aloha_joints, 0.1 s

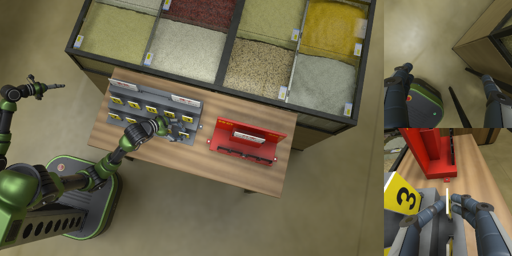R joints 38 9 123 -1 -70 120, 461 -620 858, 6 -77 -64, -100 -5 -3, 13, tips 0 -16 145, 12 14 147, -12 14 146. L joints -1 -4 113 33 -68 123, 531 159 661, 28 -1 -96, 59 -78 18, 126, tips 0 75 145, 12 -74 147, -12 -74 147. Torso joints 423. Base. Camera 191 -761 2210, 22 8 -97, 27 -96 -1
[-0.012, -0.076, 1.977, 0.571, -1.194, 2.154, 1.00, 0.000, 0.075, 0.145, 0.012, -0.074, 0.147, -0.012, -0.074, 0.147, 0.664, 0.152, 2.147, -0.014, -1.216, 2.103, 0.10, 0.000, -0.016, 0.145, 0.012, 0.014, 0.147, -0.012, 0.014, 0.146, 0.423, 0.000, 0.000, 0.000]

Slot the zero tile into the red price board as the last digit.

[-0.012, -0.076, 1.977, 0.571, -1.194, 2.154, 1.00, 0.000, 0.075, 0.145, 0.012, -0.074, 0.147, -0.012, -0.074, 0.147, 0.663, 0.152, 2.147, -0.014, -1.216, 2.103, 0.02, 0.000, -0.011, 0.145, 0.012, 0.008, 0.147, -0.012, 0.010, 0.147, 0.423, 0.000, 0.000, 0.000]
